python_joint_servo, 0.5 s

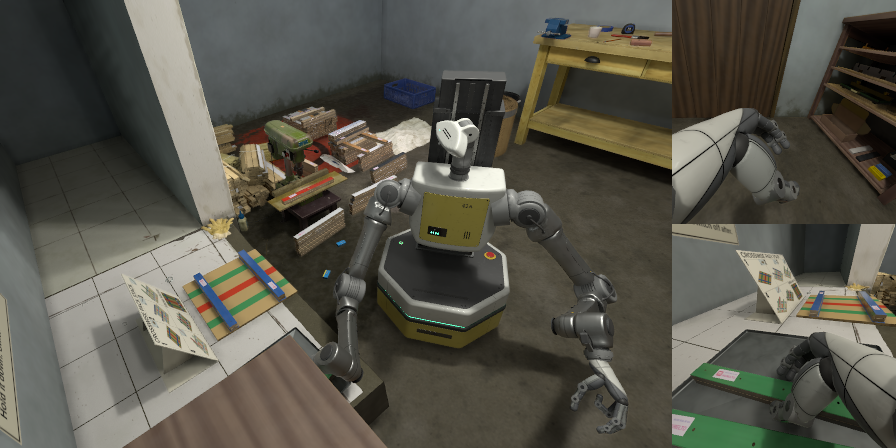R joints 36 20 -16 68 -23 -102 141, 724 -450 39, 52 -31 -80, -50 -86 1, 40, tips 14 23 134, 26 79 136, 7 79 135, -11 43 72. L joints 8 47 -10 123 14 -68 104, 636 387 157, 58 -46 -67, -62 -79 0, 50, tips 13 -17 134, 25 -84 135, 7 -84 136, -11 -44 71. Torso joints 135. Base. Camera 1228 -62 1159, -75 -26 -61, -28 96 -5
right.servo_j([0.632, 0.343, -0.287, 1.183, -0.398, -1.773, 2.464])
right.gripper.move(0.040)
right.move_thumb(0.014, 0.023, 0.134)
right.move_index(0.026, 0.079, 0.136)
right.move_middle(0.007, 0.079, 0.135)
right.move_ring(-0.011, 0.043, 0.072)
left.servo_j([0.145, 0.815, -0.183, 2.149, 0.250, -1.182, 1.815])
left.gripper.move(0.050)
left.move_thumb(0.013, -0.017, 0.134)
left.move_index(0.025, -0.084, 0.135)
left.move_middle(0.007, -0.084, 0.136)
left.move_ring(-0.011, -0.044, 0.071)
torso.move(0.135)
base.move(0.000, 0.000, 0.000)

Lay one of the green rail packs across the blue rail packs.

right.servo_j([0.626, 0.337, -0.289, 1.162, -0.401, -1.752, 2.479])
right.gripper.move(0.036)
right.move_thumb(0.014, 0.026, 0.135)
right.move_index(0.026, 0.075, 0.136)
right.move_middle(0.007, 0.076, 0.136)
left.move_thumb(0.013, -0.018, 0.134)
left.move_middle(0.007, -0.084, 0.135)
base.move(0.000, 0.000, 0.001)
